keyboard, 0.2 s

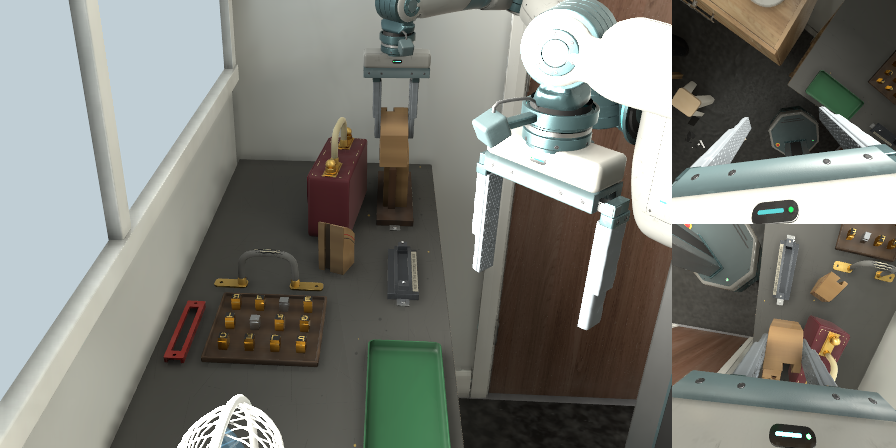R 119 561 1436, 0 100 -1, -100 0 3, 56. L 210 434 666, 0 100 0, -63 0 78, 128. Base. Camera 812, 0 48 88, 100 0 0

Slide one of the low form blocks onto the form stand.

R> d8 f7 w39 e1 x10
